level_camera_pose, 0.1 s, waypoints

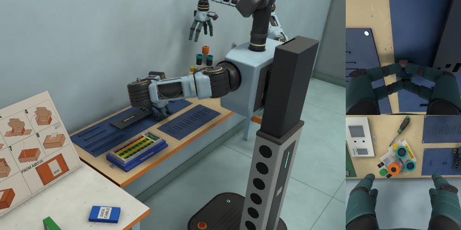R 168 584 1815, 0 100 0, -66 0 -75, 112, tips 19 -66 131, 19 66 131, -19 66 131, -19 -66 131. L -30 894 1490, 9 99 13, -75 -1 66, 5, tips 18 11 109, 19 -11 109, -19 -6 108, -19 6 108. Base. Camera 901, 2 51 86, 100 -3 0
R542646704500600500434500425112t500500500i500500500m500500500r500500500 L493724623509599513425499566005t500500500i500500500m500500500r500500500 B500500500

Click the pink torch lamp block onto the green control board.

L493723623509599513425498566004t500501500i500500499m500500501r500500501
